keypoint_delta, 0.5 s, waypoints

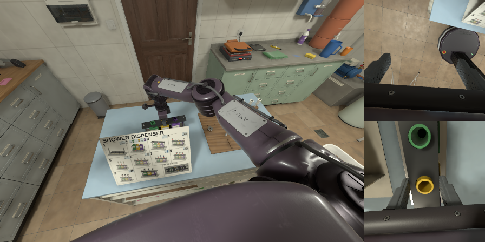R -112 611 475, 0 100 0, -23 0 97, 47. L -541 296 37, 0 100 0, 95 0 30, 110. Base. Head -17 52. Camera 752, 0 79 61, 100 0 0

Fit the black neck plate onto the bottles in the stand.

R501509500497501509502501490 L500500500 B500500500 E501500
